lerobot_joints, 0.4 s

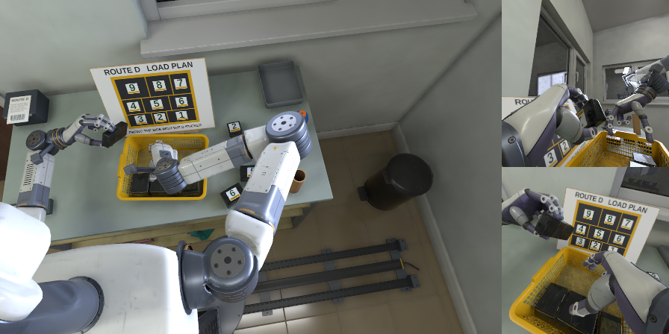R joints 76 34 -111 126 15 -66 129, 444 1 143, 5 46 -89, 100 -8 1, 84, tips 15 -3 125, 24 97 125, 6 96 125, -10 41 66, -22 39 59. L joints 27 21 -14 65 128 -84 -60, 535 115 204, -27 -91 -32, -47 41 -78, 43, tips 15 -17 124, 24 -75 125, 7 -75 125, -10 -43 56, -22 -41 51. Torso joints 818. Base. Camera 46 -255 1052, 35 -6 -93, -15 -99 1
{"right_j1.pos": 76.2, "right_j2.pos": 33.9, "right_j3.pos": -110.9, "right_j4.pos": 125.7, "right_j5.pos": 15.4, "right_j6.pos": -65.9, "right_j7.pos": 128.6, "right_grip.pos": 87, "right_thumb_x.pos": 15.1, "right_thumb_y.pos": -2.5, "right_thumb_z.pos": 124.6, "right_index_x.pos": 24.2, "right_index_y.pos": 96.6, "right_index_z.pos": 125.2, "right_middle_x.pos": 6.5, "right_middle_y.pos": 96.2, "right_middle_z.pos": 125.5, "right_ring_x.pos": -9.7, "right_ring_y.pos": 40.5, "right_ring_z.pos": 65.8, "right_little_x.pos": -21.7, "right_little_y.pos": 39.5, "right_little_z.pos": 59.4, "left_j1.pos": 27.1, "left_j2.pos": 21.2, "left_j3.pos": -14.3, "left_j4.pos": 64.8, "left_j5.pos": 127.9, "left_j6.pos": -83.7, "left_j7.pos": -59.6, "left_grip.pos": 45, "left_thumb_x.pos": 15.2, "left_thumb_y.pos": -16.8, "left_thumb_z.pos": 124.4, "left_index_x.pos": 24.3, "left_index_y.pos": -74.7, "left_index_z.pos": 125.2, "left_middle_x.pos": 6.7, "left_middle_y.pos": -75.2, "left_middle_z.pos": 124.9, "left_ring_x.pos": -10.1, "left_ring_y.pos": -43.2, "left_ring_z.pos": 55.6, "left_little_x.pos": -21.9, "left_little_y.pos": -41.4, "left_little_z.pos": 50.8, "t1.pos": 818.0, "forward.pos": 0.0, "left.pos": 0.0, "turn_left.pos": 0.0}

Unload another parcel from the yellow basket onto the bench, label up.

{"right_j1.pos": 75.8, "right_j2.pos": 27.2, "right_j3.pos": -112.6, "right_j4.pos": 123.0, "right_j5.pos": 24.7, "right_j6.pos": -72.5, "right_j7.pos": 128.0, "right_grip.pos": 88, "right_thumb_x.pos": 15.1, "right_thumb_y.pos": -3.0, "right_thumb_z.pos": 124.6, "right_index_x.pos": 24.2, "right_index_y.pos": 96.8, "right_index_z.pos": 125.2, "right_middle_x.pos": 6.4, "right_middle_y.pos": 96.8, "right_middle_z.pos": 125.4, "right_ring_x.pos": -9.7, "right_ring_y.pos": 40.6, "right_ring_z.pos": 65.7, "right_little_x.pos": -21.6, "right_little_y.pos": 39.5, "right_little_z.pos": 59.5, "left_j1.pos": 31.6, "left_j2.pos": 23.7, "left_j3.pos": -17.1, "left_j4.pos": 60.7, "left_j5.pos": 122.0, "left_j6.pos": -92.2, "left_j7.pos": -73.1, "left_grip.pos": 29, "left_thumb_x.pos": 17.1, "left_thumb_y.pos": -43.1, "left_thumb_z.pos": 118.3, "left_index_x.pos": 22.7, "left_index_y.pos": -60.4, "left_index_z.pos": 122.2, "left_middle_x.pos": 6.2, "left_middle_y.pos": -61.9, "left_middle_z.pos": 121.0, "left_ring_x.pos": -10.4, "left_ring_y.pos": -42.7, "left_ring_z.pos": 55.6, "left_little_x.pos": -21.5, "left_little_y.pos": -41.4, "left_little_z.pos": 50.8, "t1.pos": 818.3, "forward.pos": 0.0, "left.pos": -0.1, "turn_left.pos": 0.0}
